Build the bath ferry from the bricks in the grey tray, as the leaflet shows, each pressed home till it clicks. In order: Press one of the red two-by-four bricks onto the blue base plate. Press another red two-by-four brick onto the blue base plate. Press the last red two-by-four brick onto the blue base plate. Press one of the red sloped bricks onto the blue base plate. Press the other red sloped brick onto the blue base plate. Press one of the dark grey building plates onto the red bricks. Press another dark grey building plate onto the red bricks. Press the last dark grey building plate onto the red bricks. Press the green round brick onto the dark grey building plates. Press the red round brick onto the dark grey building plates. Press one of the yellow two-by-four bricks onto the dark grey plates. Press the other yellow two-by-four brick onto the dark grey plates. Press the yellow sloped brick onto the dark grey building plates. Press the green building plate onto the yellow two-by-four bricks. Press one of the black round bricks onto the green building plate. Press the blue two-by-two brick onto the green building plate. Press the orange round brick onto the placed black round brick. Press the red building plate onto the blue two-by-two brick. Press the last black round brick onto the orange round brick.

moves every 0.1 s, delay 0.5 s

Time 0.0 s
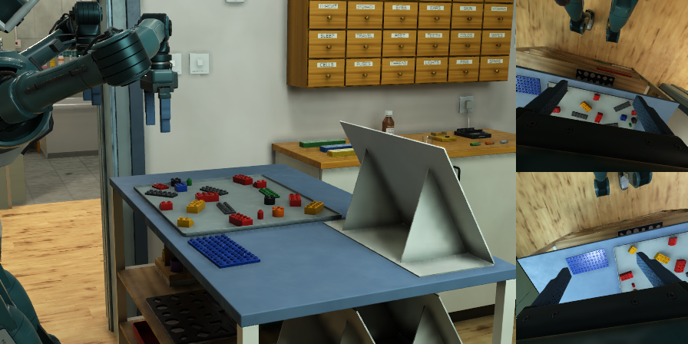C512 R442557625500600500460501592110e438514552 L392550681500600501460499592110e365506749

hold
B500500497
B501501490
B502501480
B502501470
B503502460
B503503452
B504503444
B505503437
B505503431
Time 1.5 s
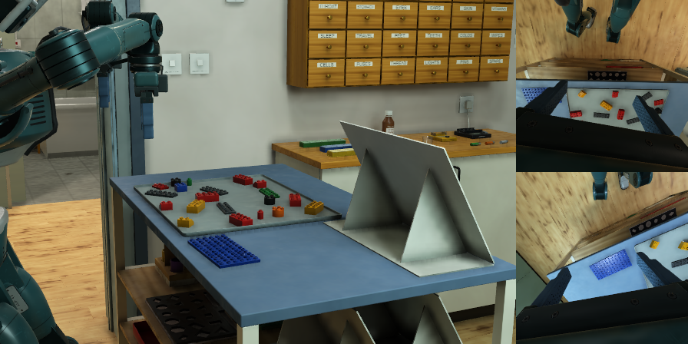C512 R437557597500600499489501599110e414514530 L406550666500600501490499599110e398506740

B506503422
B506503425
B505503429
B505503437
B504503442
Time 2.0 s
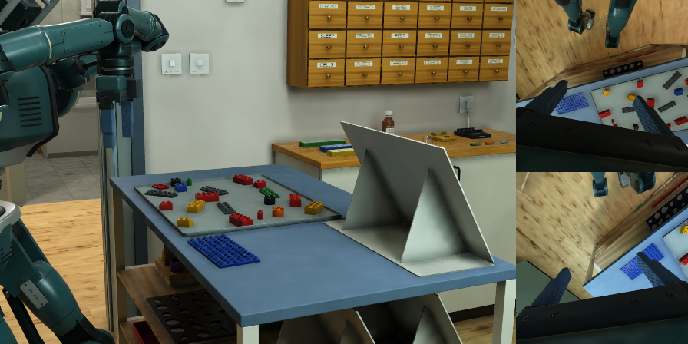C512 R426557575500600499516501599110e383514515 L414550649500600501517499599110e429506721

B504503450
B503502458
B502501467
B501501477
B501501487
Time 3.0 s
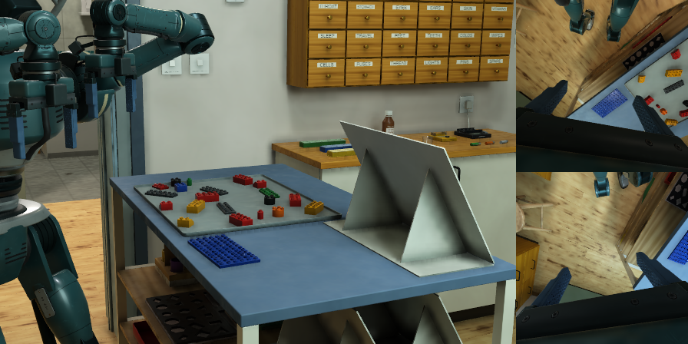C512 R402557550500600499551500586110e340514510 L418550623501600500552499586110e458506685

L506489503500499500460
L515497509500492500460
L525510515500484500460
L533522520500474500460
L537527522500466500461e500519540
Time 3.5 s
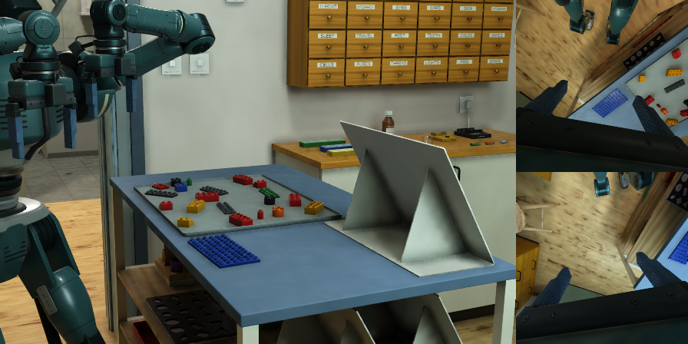C512 R402557550500600499551501586110e340514510 L419548623500600500551499586105e458506685

L536528521500464500500e497518537
L534528519500463500500e496518533
L532528519500463499500e494516528
L531528518500463499500
L529527517500463500500
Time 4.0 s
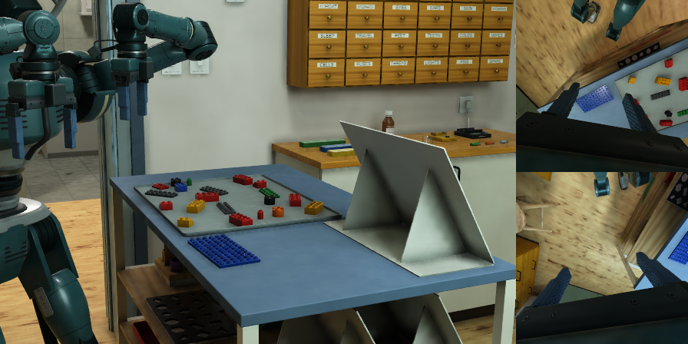C512 R402557550500600499551501586110e340514510 L432555632500600500517500599064e458512700

L529527517500463500500
L529527517500463499500
L528527517500463499500
L528527517500463500500
L528527517500464500500
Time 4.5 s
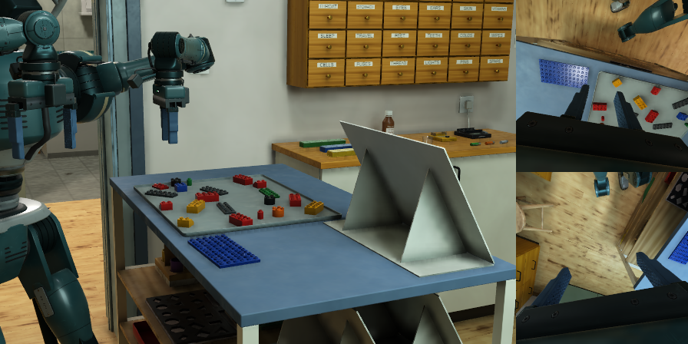C512 R402557550500600499551501586110e340514510 L449571642500600500448500586043e455522716

L528529516500464500500e494507511
L529530517500463500500
L530531517500463499500
L530534518500463499500
L530536518500465499500
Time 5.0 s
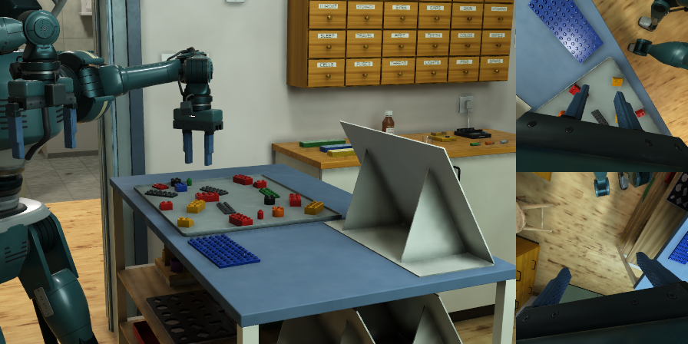C512 R402557550500600499551501586110e340514510 L464586651500600500405500532043e452530725

L528536517500468500500
L521528513500479500500
L514518508500489499500
L507509503500495499500
hold
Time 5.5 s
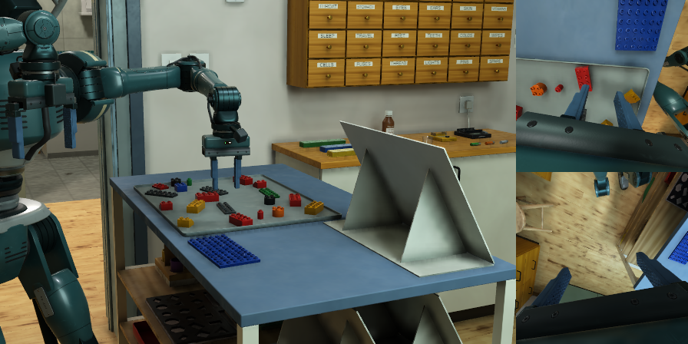C512 R402557550500600499551501586110e340514510 L482606662500600500409500458043e450535728

hold
hold
L498506502500501500500
L497513503
L497518503500502500500
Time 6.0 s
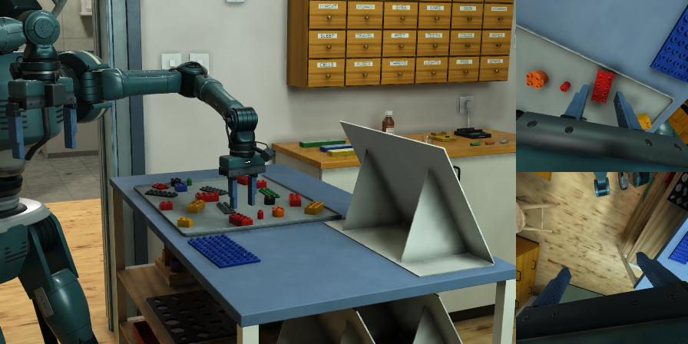C512 R402557550500600499551501586110e340514510 L487613665500600500417500444043e451538727

L498518503
L499516501
L500512500
L500506500
hold
hold
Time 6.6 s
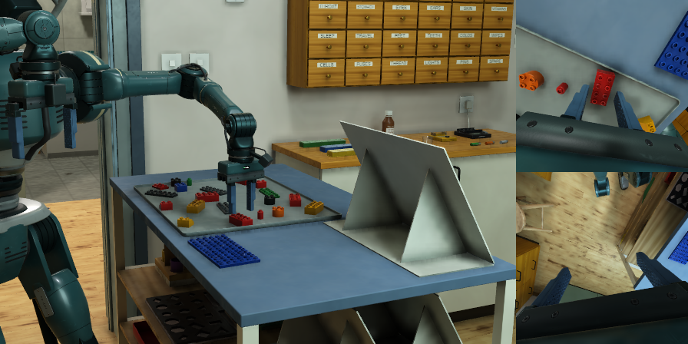C512 R402557550500600499551501586110e340514510 L486619666500600500416500446043e451540727

L500500500500500500478
hold
hold
hold
hold
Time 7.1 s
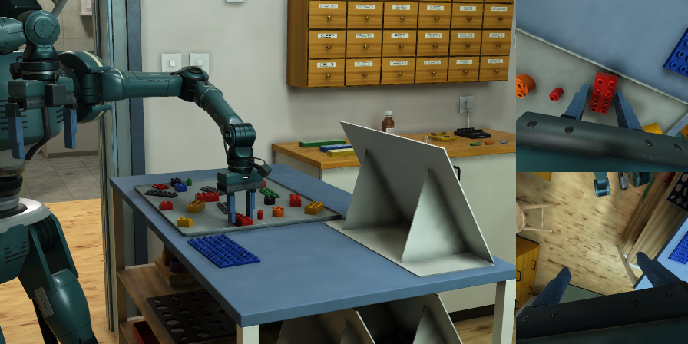C512 R402557550500600499551501586110e340514510 L486623666500600500416500446043e451541727

hold
L500491497e501494500
L500482491
L501480475500501500500
L502482458500503500500
L504485444500503500500
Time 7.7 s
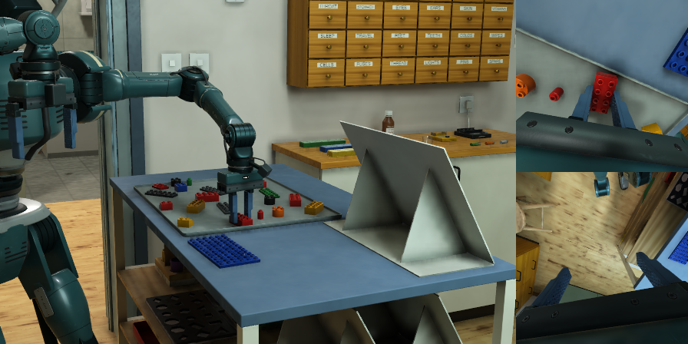C512 R402557550500600499551501586110e340514510 L486623666500600500416500446030e451541727

L503489437500503500500
L503494433499504500500e520498442
L503500433499504500500e515500440
L503507437499504500500e510505440
L502513443499503500500
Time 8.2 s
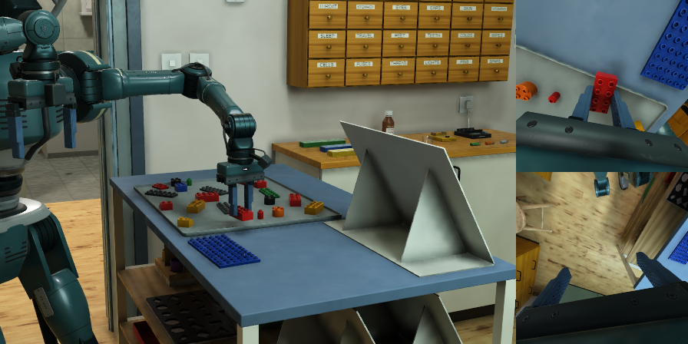C512 R402557550500600499551501586110e340514510 L487614653500600500415500448030e458537715

L502514458
L502512474500501499500
L502507489
hold
hold
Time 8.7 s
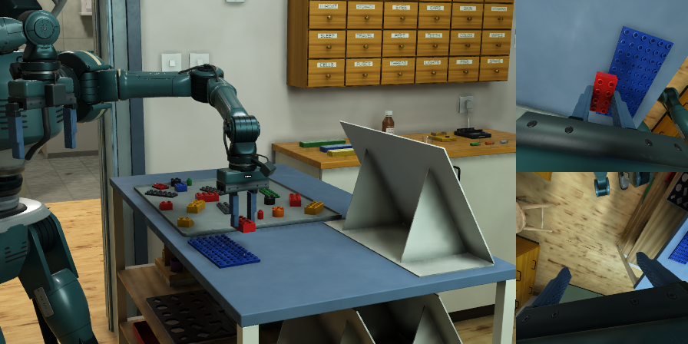C512 R402557550500600499551501586110e340514510 L489614618499600500411500454030e465539683

hold
hold
hold
L500501501
L500503501500501500500
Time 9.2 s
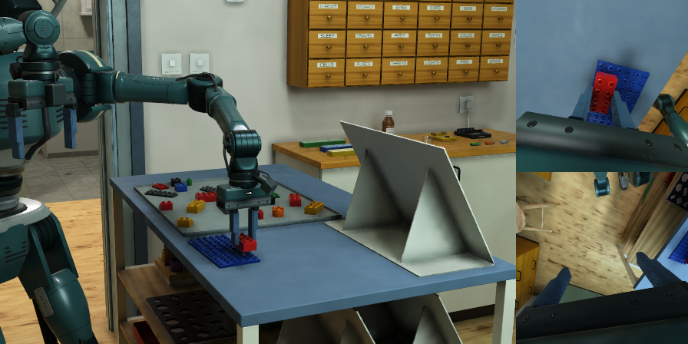C512 R402557550500600499551501586110e340514510 L490618608500600500411500455030e465542675

L501507501500502500500
L501508501
L501506501
L500504500
hold
L500501500
hold
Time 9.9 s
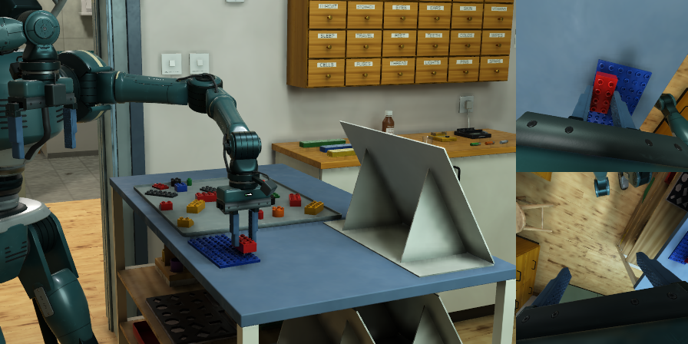C512 R402557550500600499551501586110e340514510 L490620609500600500410500457030e465543675

hold
L500507500
L500512500
L500516500
L500519500
L500517500
hold
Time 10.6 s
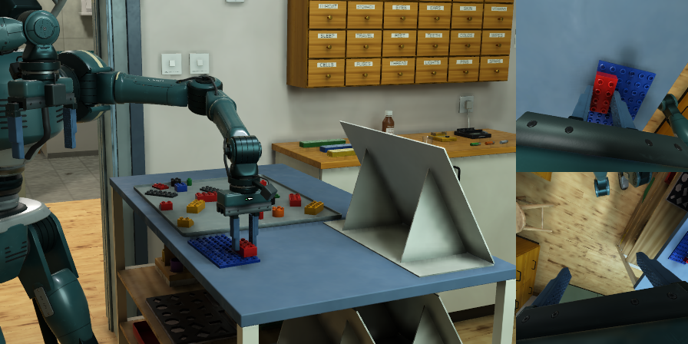C512 R401557550500600499551501586110e340514510 L490622609501600500410501457030e465543675

hold
L500509501
L500502501500500501510
L500500500500500501507
hold
hold
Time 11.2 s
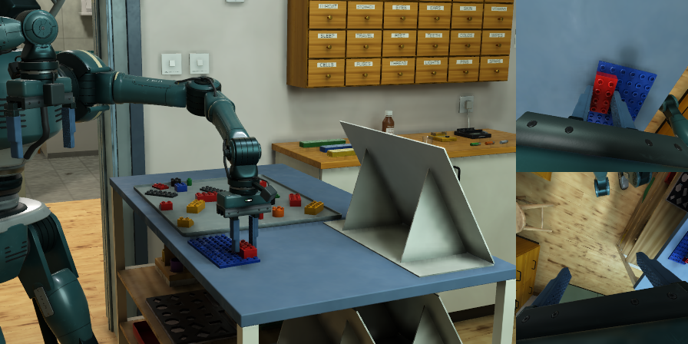C512 R401557550500600499551501586110e340514510 L490622609501600500410501457030e465544674

hold
hold
L500490501
L499480504500500500506
L496479515500496500500
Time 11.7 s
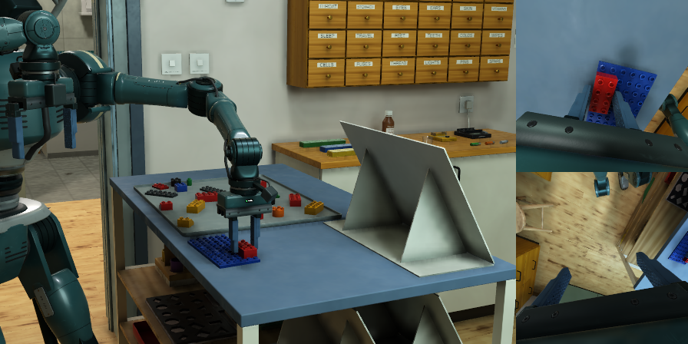C512 R402557550500600499551501586110e340514510 L490622609500600500410500457037e465544675

L493483530500492500500
L490486546500487500500
L488487555500482500500
L486490561500479500500
L485494563500478501500e482492561
L486496563501477501500
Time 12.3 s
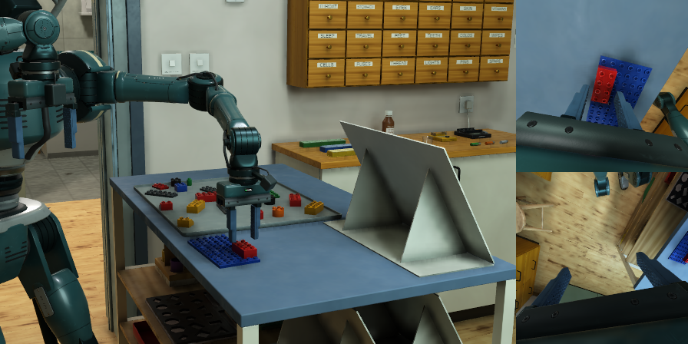C512 R402557550500600499551501586110e340514510 L489615613500600500412500453043e465539684

L485497562501476501500
L485499564501476500500
L485499565501475500500
L485500563500475501500
L485501563500476501500
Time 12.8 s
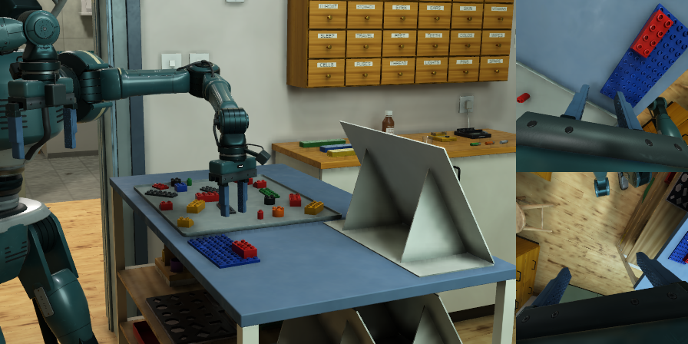C512 R402557550500600499551501586110e340515511 L481610644500600499434500425043e457535716

L485502564501476500500
L485503564501477500500
L485505564501478501500
L484507562500479501500
L485511558500481500500e449507514
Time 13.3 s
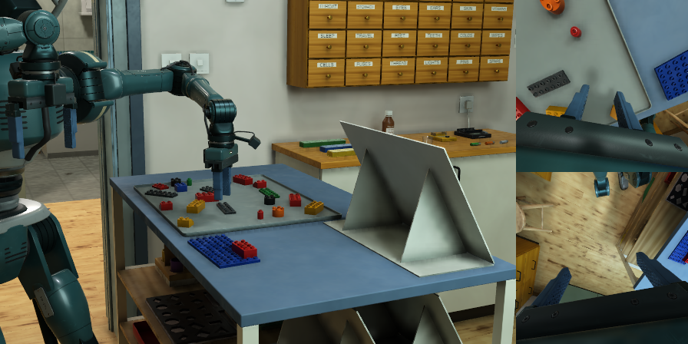C512 R402557550500600499551501586110e340515511 L472609678500600499474499403043e434540745

L487514552501484500500e459508508
L491513537501490500500
L495511523501495500500
L497507511
L499502503
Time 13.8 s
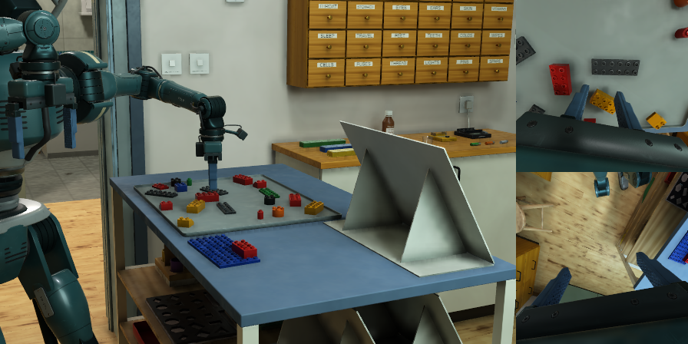C512 R402557550500600499551501586110e340515511 L464611712500600499516499401043e403544758

L500500500500500500500
hold
L501501500
L501507498500501500500
L500513496500502500500
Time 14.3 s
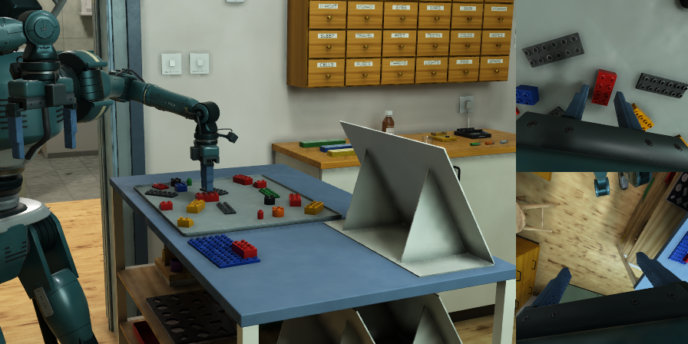C512 R402557550500600499551501586110e340514510 L460617726500600500529500404043e395545759

L500514498500502500500
L500512500
L500507500
hold
hold
L500500500500500500478
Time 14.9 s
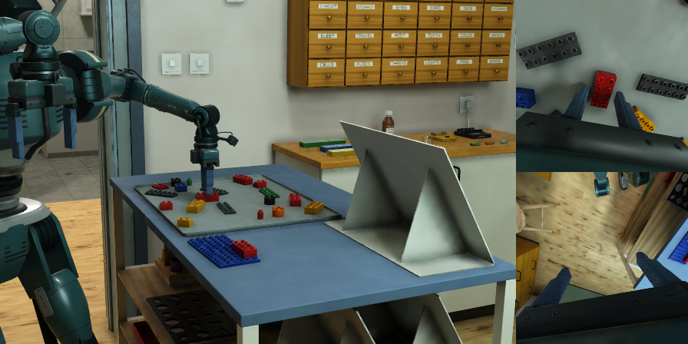C512 R402557550500600499551501586110e340514510 L460620725500600500528500404043e397545759

hold
hold
hold
hold
hold
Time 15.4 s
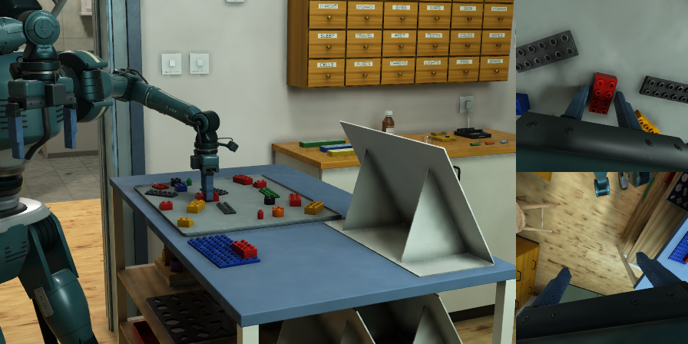C512 R402557550500600499551501586110e340514510 L460623725500600500527500404042e397544759

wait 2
L500489498500501500500
L501479495500502500500
L504477486500505500500e505502499
L508481474500508500500e517502497
L513489461500511500500e532498494
L516495451500514500500e545495489
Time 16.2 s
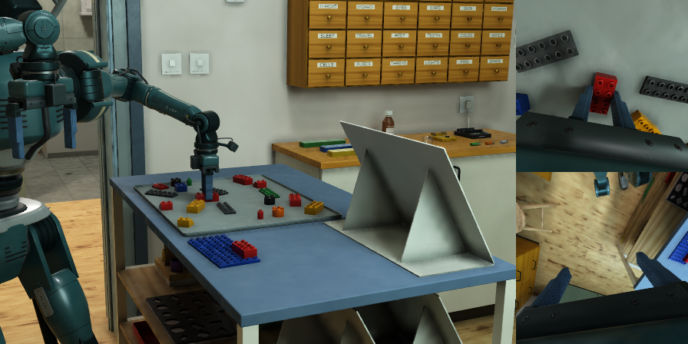C512 R402557550500600499551501586110e340514510 L460623725500600500527500404030e397544759

L515498443500517500500e552492484
L513499438500519500500e556491477
L511500436500520500500
L509500435499521500500
L507500436499522500500
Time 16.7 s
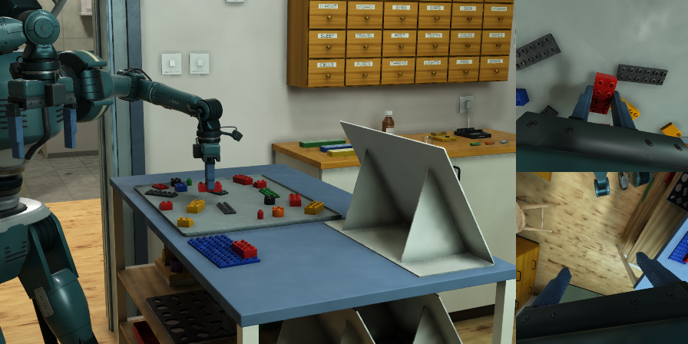C512 R402557550500600499551501586110e340514510 L465613712500600500513500401030e410544756

L506500435499522500500e547491454
L505499435499522500500e544491449
L504499436500522500500e538493446
L502500434500523500500e534495441
L503499435499522499500e526495443
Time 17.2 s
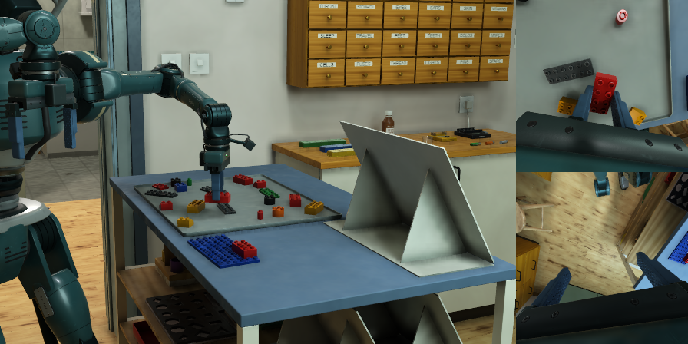C512 R402557550500600499551501586110e340514510 L471613678500600500475500403030e440539739

L502499435499521500500
L502500436499520500500
L502500435499519500500
L502501439499518500500
L502505450499514500500
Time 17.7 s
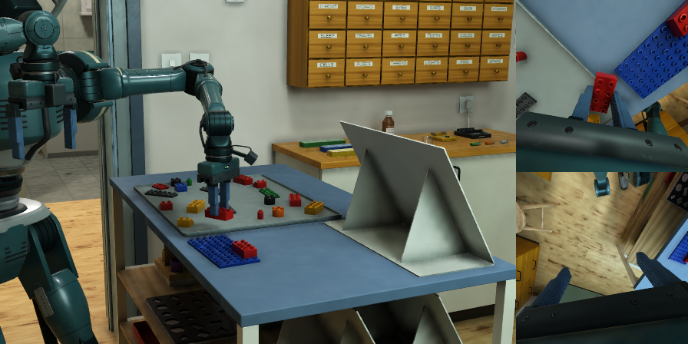C512 R402557550500600499551501586110e340514510 L474613643500600501437500422030e460535709

L502510464499510499500
L501515481500506499500
L501517495500503499500
L501512501
hold
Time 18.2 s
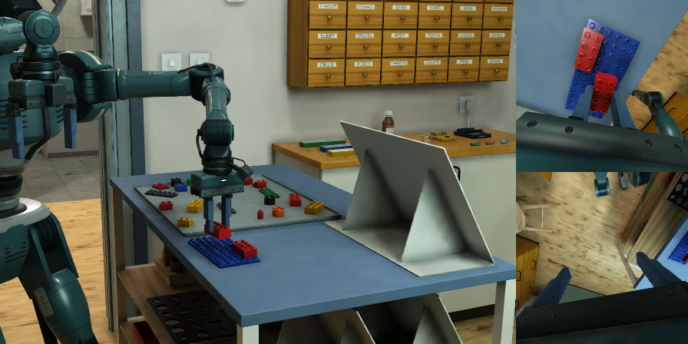C512 R402557550500600499551501586110e340514510 L475613609499600500414499449030e465538677

L501500501500500500500
hold
L500500500
hold
L500501500
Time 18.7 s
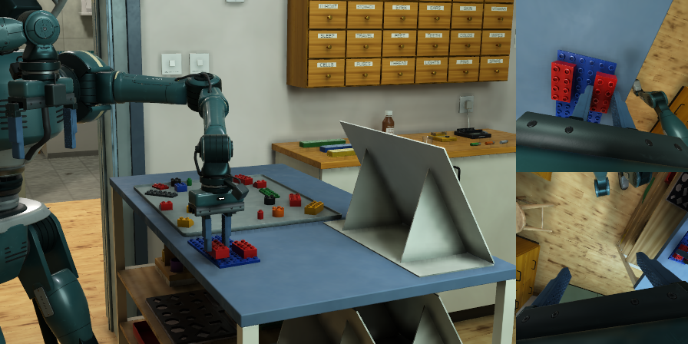C512 R402557550500600499551501586110e340514510 L476620601500600500410500457030e464541671

L500502499
L500503499
L500504500
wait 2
L500506500
L500512500
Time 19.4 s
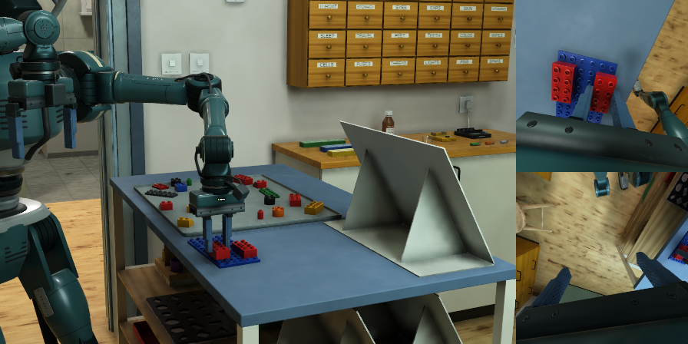C512 R402557550500600499551501586110e340514510 L476620601500600500410500457030e464542671

L500516500
L500519500
hold
hold
hold
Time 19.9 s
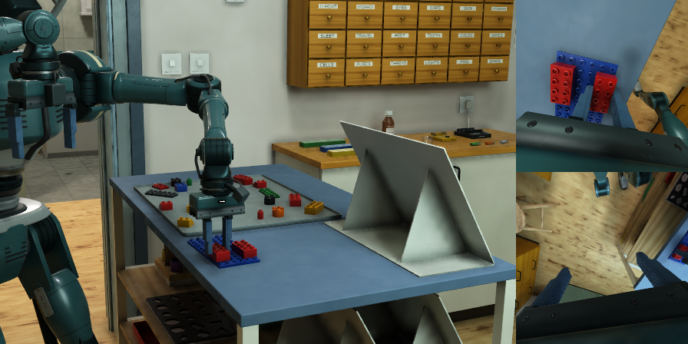C512 R401557550500600499551501586110e340514510 L476621601501600500410500457030e464543671

L500509501
L500502501500500501510
L500500500500500501507
hold
hold
L500499500
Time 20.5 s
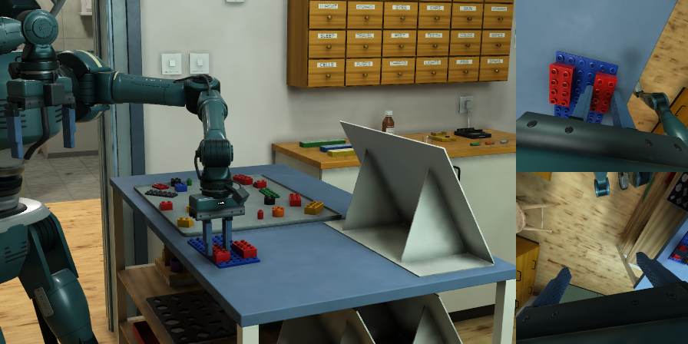C512 R401557550500600499551501586110e340514510 L476622601501600500410501457030e464543671

hold
hold
L500490501
L502481505500501500506
L507480517500502500500
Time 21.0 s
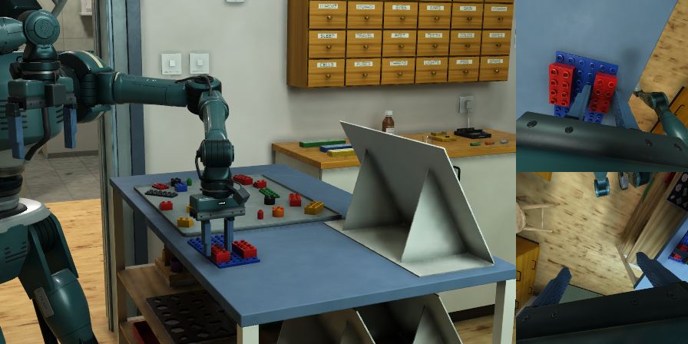C512 R402557550500600499551501586110e340514510 L476622601500600500410500457037e464543671

Re500500500 L513483532500503500500e502486530
L520486546500504500500
L524488556500505500500
L525491560501506500500
L525494561501507500500
L525496559500507500500
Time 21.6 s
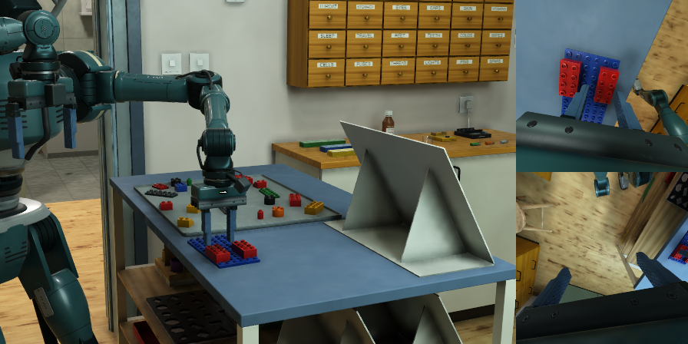C512 R402557550500600499551501586110e340514510 L478615606500600500409500459043e465538679

L525497560500507500500
L525498561501507500500e485497537
L526498561501507500500
L525499560500507500500
L525501561500507500500
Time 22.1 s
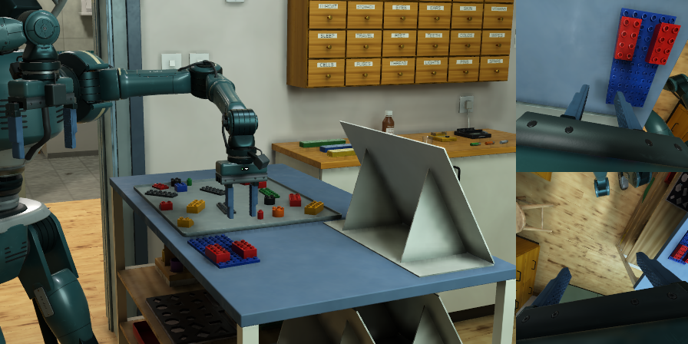C512 R402557550500600499551501586110e340514510 L490609637500600500405500469043e461536706

L525502561500507499500
L525502561501507499500
L524504560501507500500
L524506559500506500500
L524510557500506500500
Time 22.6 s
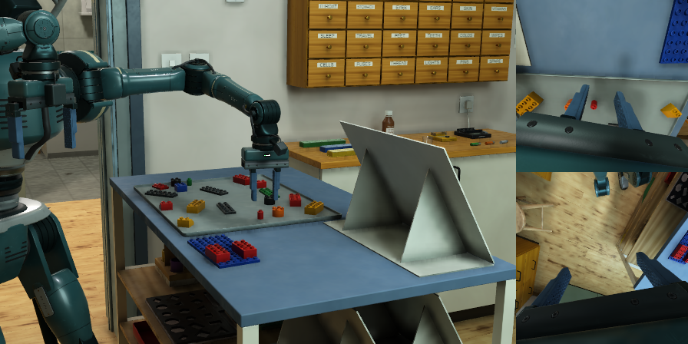C512 R402557550500600499551501586110e340514510 L504608670500600499402499482043e453536724

L521513550501505499500
L515514536501503499500e506503493
L510512522500502499500
L506506509
L501502503
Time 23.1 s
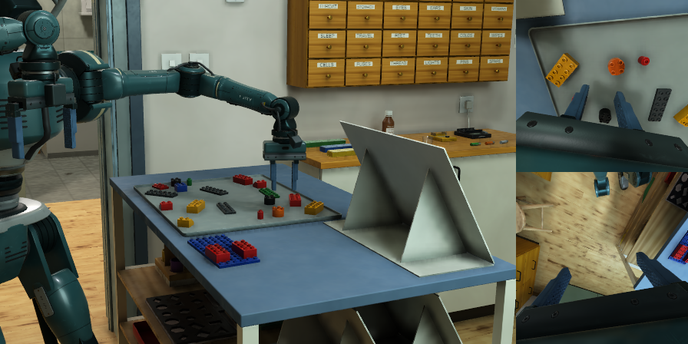C512 R402557550500600499551501586110e340514510 L517611703500600499400500494043e449539729

hold
hold
L501508501500501500500
L501515503500502500500
L501517502
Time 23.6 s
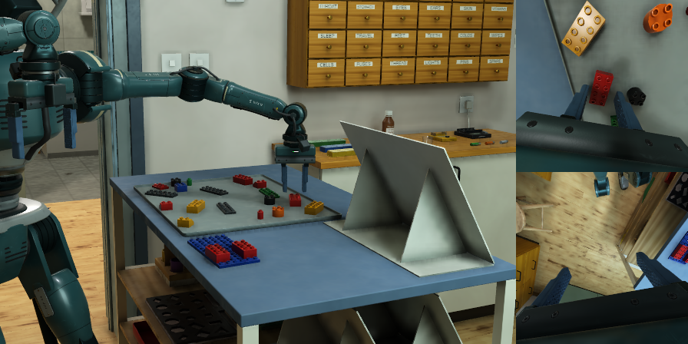C512 R402557550500600499551501586110e340514510 L523616718500600500400500498043e451541726

L500513501
L500507500
hold
hold
L500500500500500500478
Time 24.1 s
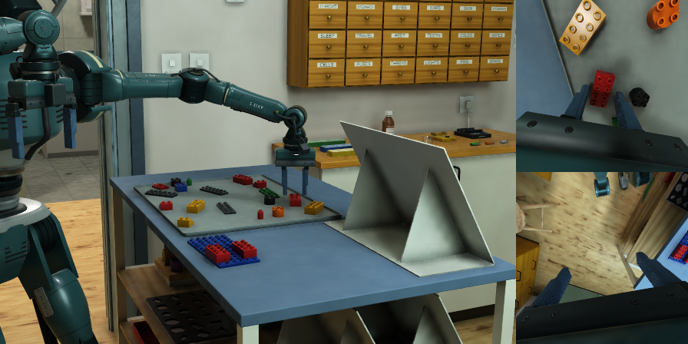C512 R402557550500600499551501586110e340514510 L523621719500600500400500500043e452543725

hold
hold
hold
hold
hold
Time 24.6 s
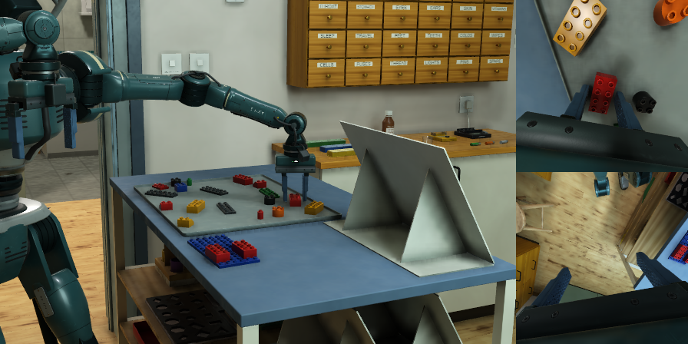C512 R402557550500600499551501586110e340514510 L523623719500600500400500500043e452544725

L499491497
L497483491
L490480477500498500500
L483481461500495501500
L478484448500493501500
L475487441500492501500
